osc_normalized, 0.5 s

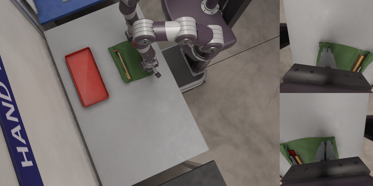R 316 -103 22, 1 0 -100, -100 1 -1, 8. L 310 99 21, 0 0 -100, 100 -1 0, 2. Base. Camera 524 512 1462, -7 -21 -98, -92 39 -1

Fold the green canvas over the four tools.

[-0.085, 0.002, 0.286, 0.000, 0.000, 0.000, 0.85, -0.092, 0.002, 0.296, 0.000, 0.000, 0.000, 1.00, 0.000, 0.000, 0.000]
